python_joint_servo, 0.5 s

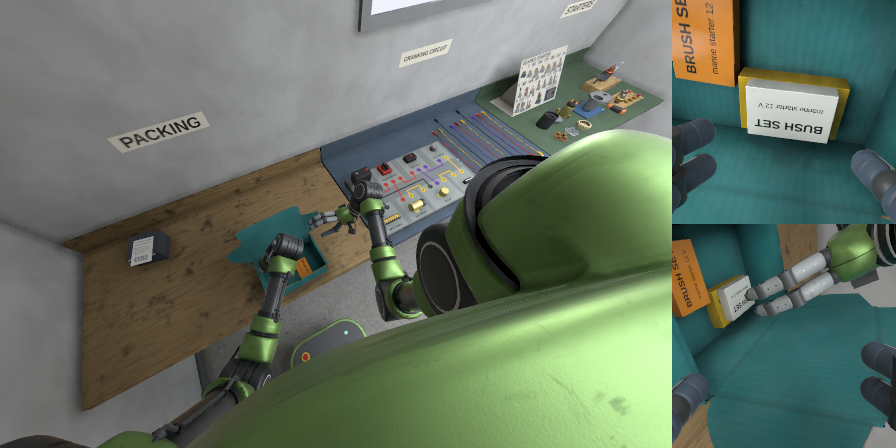R joints 19 1 100 29 -104 -94, 473 -167 176, 14 92 -36, 5 36 93, 91, tips 0 -54 146, 12 54 147, -12 54 147. L joints -39 3 94 -38 -108 -50, 463 20 92, 32 -7 -95, -4 100 -9, 81, tips 0 50 145, 12 -48 146, -12 -48 147. Torso joints 781. Base. Camera 92 -33 919, 44 -24 -87, -48 -88 0
right.servo_j([0.333, 0.009, 1.746, 0.509, -1.819, -1.642])
right.gripper.move(0.091)
right.move_thumb(0.000, -0.054, 0.146)
right.move_index(0.012, 0.054, 0.147)
right.move_middle(-0.012, 0.054, 0.147)
left.servo_j([-0.683, 0.059, 1.648, -0.672, -1.880, -0.874])
left.gripper.move(0.081)
left.move_thumb(0.000, 0.050, 0.145)
left.move_index(0.012, -0.048, 0.146)
left.move_middle(-0.012, -0.048, 0.147)
torso.move(0.781)
base.move(0.000, 0.000, 0.000)

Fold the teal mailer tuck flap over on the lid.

right.servo_j([0.267, 0.066, 1.560, 0.606, -1.714, -1.593])
right.gripper.move(0.092)
right.move_thumb(0.000, -0.055, 0.146)
left.servo_j([-0.773, -0.143, 1.980, -0.616, -1.847, -0.479])
left.gripper.move(0.083)
left.move_thumb(0.000, 0.051, 0.145)
left.move_index(0.012, -0.049, 0.146)
left.move_middle(-0.012, -0.049, 0.147)
